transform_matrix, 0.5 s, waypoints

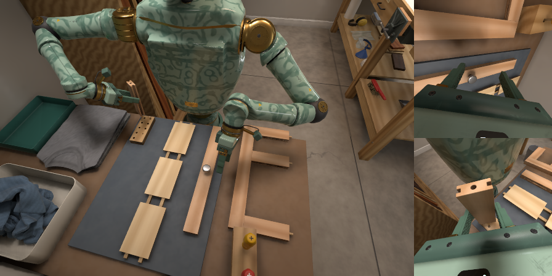R 223 -226 974, -56 56 -62, 62 77 14, 50. L 417 197 915, 48 -9 -87, 86 -15 49, 78. Base. Camera 788 249 1569, -57 -17 -80, -24 97 -3
right matrix: -0.553 0.619 -0.557 0.223 0.304 0.773 0.557 -0.226 0.776 0.138 -0.616 0.974; gripper: 0.050
left matrix: 0.177 0.858 0.482 0.417 0.984 -0.154 -0.087 0.197 0.000 0.490 -0.872 0.915; gripper: 0.078
base: 0.000 0.000 0.000

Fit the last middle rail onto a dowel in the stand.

right matrix: -0.901 -0.116 -0.418 0.266 -0.327 0.816 0.477 -0.224 0.286 0.566 -0.773 0.980; gripper: 0.040
left matrix: 0.490 0.204 0.848 0.483 0.828 -0.415 -0.378 0.103 0.275 0.887 -0.372 1.001
base: 0.000 0.000 -0.001
